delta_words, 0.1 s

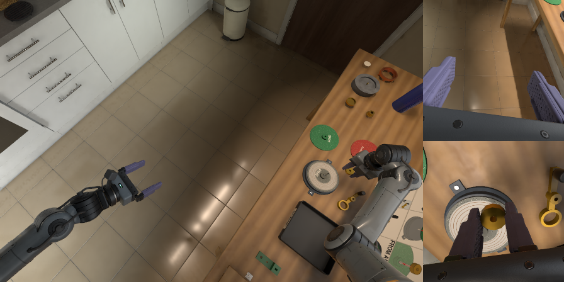R 576 827 195, -1 100 0, 56 0 -83, 31. L -220 711 154, 66 50 56, 66 -4 -75, 94. Camera 930, 0 93 37, 100 0 0

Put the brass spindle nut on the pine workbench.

R right 34 down 26 away 3 cw 3 close 30 L right 0
